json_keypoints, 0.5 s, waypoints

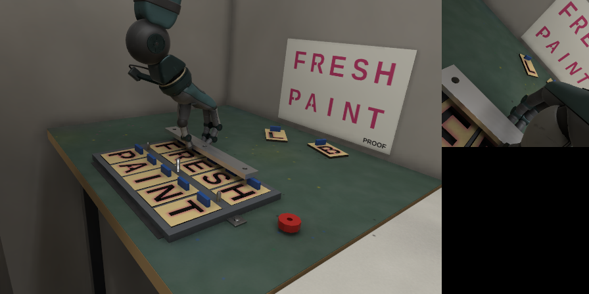R 328 -288 40, -4 -4 -100, 71 -70 0, 26, tips 16 27 124, 24 68 125, 6 68 125. Base. Camera -320 -415 285, 93 11 -36, 14 -99 5
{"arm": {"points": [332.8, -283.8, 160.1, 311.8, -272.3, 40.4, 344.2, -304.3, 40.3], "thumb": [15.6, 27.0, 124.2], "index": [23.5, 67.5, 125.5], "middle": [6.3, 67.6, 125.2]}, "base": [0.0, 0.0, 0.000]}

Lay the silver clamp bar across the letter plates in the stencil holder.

{"arm": {"points": [332.9, -283.8, 182.1, 317.2, -277.4, 62.3, 339.2, -299.2, 62.3], "thumb": [19.5, 65.4, 107.4], "index": [20.8, 46.3, 118.5], "middle": [5.3, 47.6, 116.2]}}
